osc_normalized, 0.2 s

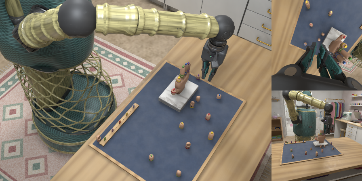R 807 -89 194, 0 0 -100, -100 1 0, 13. Camera 911 -982 1168, -26 56 -79, 90 43 1

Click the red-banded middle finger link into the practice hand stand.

[0.189, -0.180, -0.240, 0.007, 0.000, 0.207, 0.77]
